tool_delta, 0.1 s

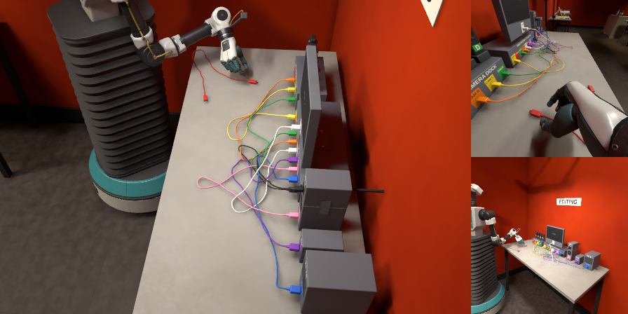R 34 1035 1432, 55 83 -14, -24 0 -97, 17, tips 15 25 124, 15 69 125, 6 44 74, -10 40 66, -21 39 59. Base. Camera 1089, 0 73 68, 100 0 0

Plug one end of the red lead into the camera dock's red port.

R492508520500500500498t499500500i500499500m500499500r499500500l500500500 B500500500
